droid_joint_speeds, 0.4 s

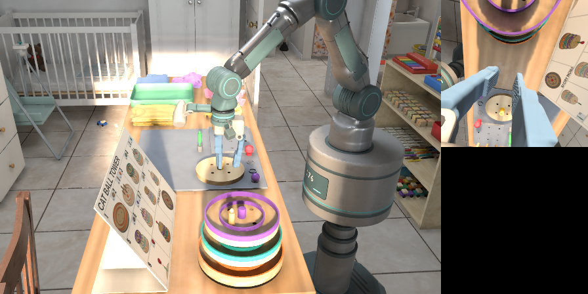R joints -10 27 99 0 53 124, 570 93 201, 0 0 -100, 92 -40 1, 30. Torso joints 170. Base. Camera 977 1077 823, -33 -82 -47, -93 37 1

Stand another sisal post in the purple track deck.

[0.43, -0.15, 0.34, 0.01, -0.19, -0.74, 0.66, 0.000, 0.000, 0.000, 0.000]
